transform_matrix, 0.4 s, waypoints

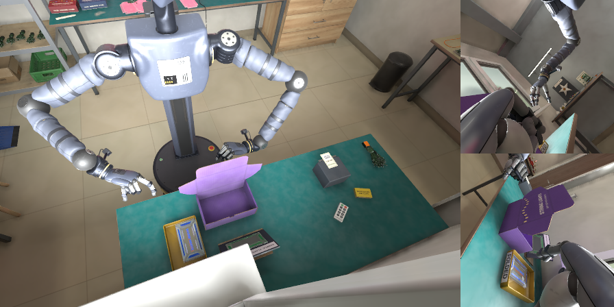R 493 -237 935, 56 15 -81, 15 95 28, 96, tips 15 -12 123, 24 106 124, 7 106 125, -10 40 66, -22 39 59. L 379 104 867, 24 -82 -53, 6 55 -83, 0, tips 21 -44 80, 17 -47 124, 6 -43 74, -10 -40 67, -22 -39 59. Base. Camera 913 -62 1784, -50 21 -84, 30 95 6
right matrix: -0.817 0.145 0.559 0.493 0.275 0.949 0.155 -0.237 -0.507 0.280 -0.815 0.935; gripper: 0.096; thumb: 0.015 -0.012 0.123; index: 0.024 0.106 0.124; middle: 0.007 0.106 0.125; ring: -0.010 0.040 0.066; little: -0.022 0.039 0.059
left matrix: -0.970 0.060 0.236 0.379 -0.164 0.555 -0.816 0.104 -0.180 -0.830 -0.528 0.867; gripper: 0.000; thumb: 0.021 -0.044 0.080; index: 0.017 -0.047 0.124; middle: 0.006 -0.043 0.074; ring: -0.010 -0.040 0.067; little: -0.022 -0.039 0.059
base: 0.000 0.000 0.000

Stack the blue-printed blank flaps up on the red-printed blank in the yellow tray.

done
